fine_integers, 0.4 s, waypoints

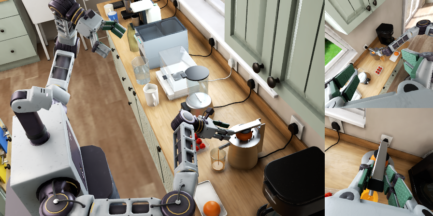R 720 0 226, 81 0 -58, 0 -100 0, 34. L 371 191 665, 61 -47 -64, -66 -75 -8, 112. Camera 266 -882 1257, 16 73 -66, 94 -32 -12
72046,-29,22623,-27932,2,-14327,3446,37072,19143,66466,24651,-9781,12004,11200

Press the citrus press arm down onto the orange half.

72053,-105,21790,-28021,0,-14206,2480,37157,19132,66450,24658,-9790,12007,11200
